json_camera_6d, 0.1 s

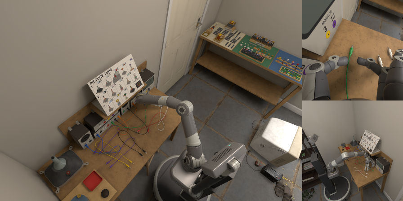R -2 -13 1756, 29 1 96, 91 29 -28, 22, tips 0 -24 158, 30 122 159, 0 22 160, -30 125 157. Camera 1460, 7 -59 -81
{"arm": {"position": [-0.002, -0.013, 1.756], "rotation": [0.284, -0.956, -0.072, 0.914, 0.293, -0.281], "gripper": 0.022, "thumb": [0.000, -0.024, 0.158], "index": [0.030, 0.122, 0.159], "middle": [0.000, 0.022, 0.160], "ring": [-0.030, 0.125, 0.157]}}

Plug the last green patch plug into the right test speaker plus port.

{"arm": {"position": [0.004, -0.016, 1.771], "rotation": [0.299, -0.951, -0.078, 0.907, 0.308, -0.287], "gripper": 0.023, "thumb": [0.000, -0.024, 0.158], "index": [0.030, 0.126, 0.156], "middle": [0.000, 0.022, 0.160], "ring": [-0.030, 0.125, 0.157]}}
